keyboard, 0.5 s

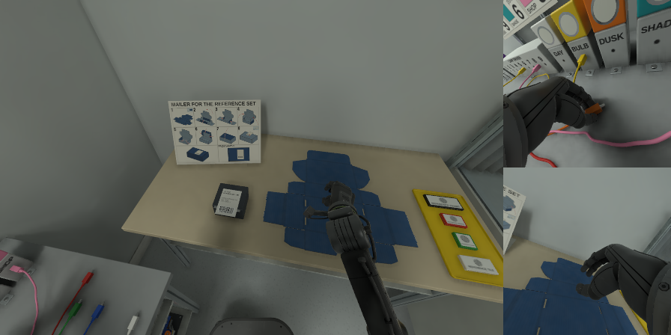R 232 498 337, -2 85 52, 48 -45 76, 21, tips 12 23 104, 20 56 105, 5 56 105, -8 33 55, -18 33 50. L -609 649 -29, -13 97 22, 87 0 50, 12, tips 13 -27 105, 20 -51 106, 6 -52 105, -8 -34 55, -18 -33 50. Base. Head 0 48. Camera 1513, 0 74 67, 100 0 0

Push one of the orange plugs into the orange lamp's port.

L> x12 thumb 2 -21 -9 index -2 10 -4 middle -1 8 -4 ring 0 0 -2 little 0 0 -1
